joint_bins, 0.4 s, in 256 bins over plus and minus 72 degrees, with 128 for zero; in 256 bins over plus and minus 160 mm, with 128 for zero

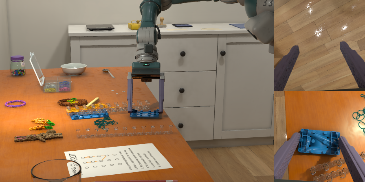R joints 83 60 -113 89 -90 25 -5, 444 -243 23, 48 32 -82, 55 -83 0, 76. L joints 53 49 -51 80 67 -92 134, 392 300 40, 4 -4 -100, -92 -38 -2, 80. Torso joints 478. Camera 1454 477 396, -78 -58 -25, -60 80 0

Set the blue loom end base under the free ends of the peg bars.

127 129 128 128 129 127 126 210 128 128 128 128 128 128 128 255 128
